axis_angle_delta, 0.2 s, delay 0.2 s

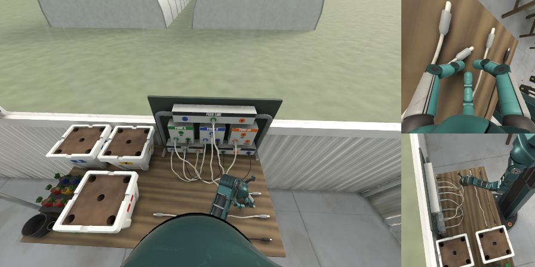R 301 -261 786, -41 -40 -82, -90 31 30, 20, tips 0 -17 152, 17 10 152, -15 9 152. Base. Camera 108 -8 1566, 67 -7 -74, -10 -100 0

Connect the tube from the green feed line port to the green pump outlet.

position: 0.2 0.0 1.1; rotation: -0.68 0.56 -0.48 2.1; gripper: 2.0; thumb: 0.0 0.0 0.0; index: 0.0 0.0 0.0; middle: 0.0 0.0 0.0
base: 0.0 0.0 0.0
